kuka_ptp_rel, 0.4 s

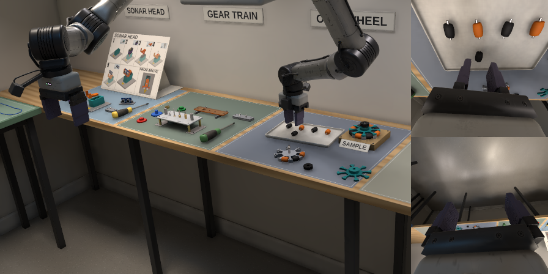R joints 59 6 -52 63 47 -102 41, 630 -55 1204, 0 0 -100, 0 -100 0, 94. L joints -23 20 -101 87 -28 -73 -81, -222 53 885, 0 0 -100, 18 98 0, 34. Torso joints 730. Base. Camera 1293 938 1600, -69 -60 -39, -61 78 -11

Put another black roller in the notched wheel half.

L: PTP_REL {A1 0.74, A2 -2.44, A3 0.65, A4 -7.99, A5 0.41, A6 5.54, A7 1.81}
